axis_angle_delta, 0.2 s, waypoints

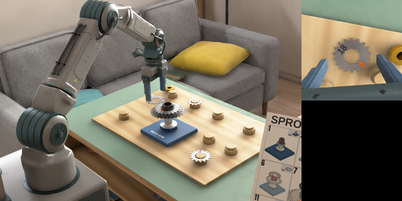R 636 208 43, 0 1 -100, 96 27 1, 89. Base. Camera -430 -1121 850, 55 71 -44, 77 -64 -6

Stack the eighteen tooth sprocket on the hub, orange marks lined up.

position: 0.0 0.0 -0.9; rotation: -0.79 0.62 0.01 0.5
base: 0.0 0.0 0.0
